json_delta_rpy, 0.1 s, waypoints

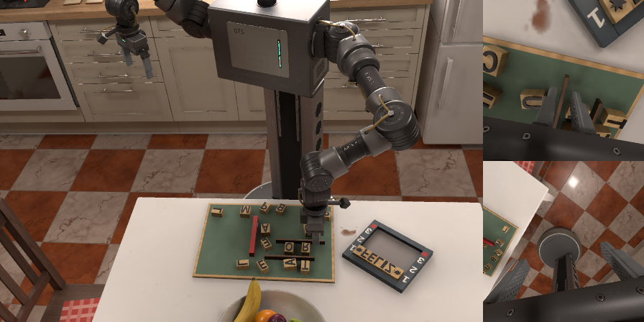R 371 -301 1192, 0 0 -100, -34 -94 0, 110. L 476 340 792, -1 0 -100, 93 37 0, 22. Camera 1389 721 1999, -62 -42 -66, -48 87 -10

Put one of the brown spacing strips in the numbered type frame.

{"right": {"position": {"x": 0.2, "y": -0.2, "z": -0.5}}, "left": {"position": {"x": 0.1, "y": -1.1, "z": -10.6}}}
